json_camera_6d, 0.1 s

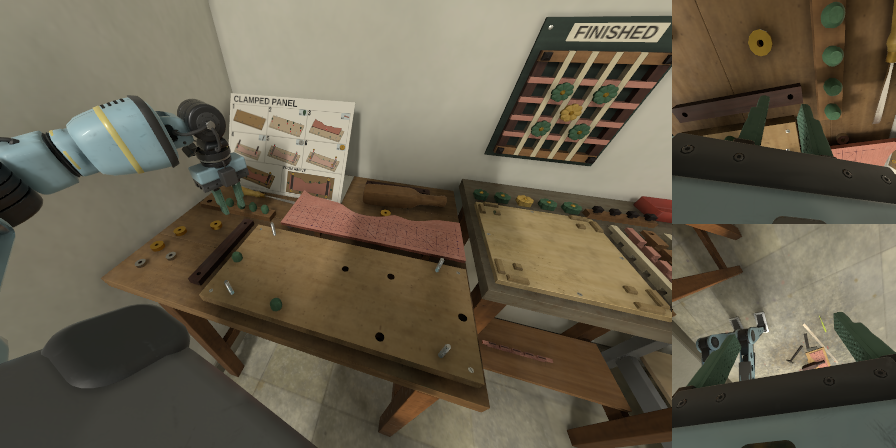R 464 249 130, 0 75 66, 88 31 -35, 110. L -268 -49 582, 0 76 65, 65 -49 58, 35. Base. Head 29 41. Camera 1228, 0 -75 -66
{"right": {"position": [0.464, 0.249, 0.130], "rotation": [0.468, -0.584, 0.663, 0.884, 0.312, -0.349], "gripper": 0.110}, "left": {"position": [-0.268, -0.049, 0.582], "rotation": [-0.757, -0.425, 0.496, 0.654, -0.491, 0.576], "gripper": 0.035}, "base": [0.000, 0.000, 0.000], "head": [0.498, 0.720]}

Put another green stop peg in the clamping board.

{"right": {"position": [0.464, 0.249, 0.130], "rotation": [0.468, -0.584, 0.663, 0.884, 0.313, -0.349], "gripper": 0.110}, "left": {"position": [-0.295, -0.073, 0.621], "rotation": [-0.756, -0.430, 0.492, 0.654, -0.494, 0.573], "gripper": 0.035}, "base": [0.000, 0.000, 0.000], "head": [0.498, 0.720]}
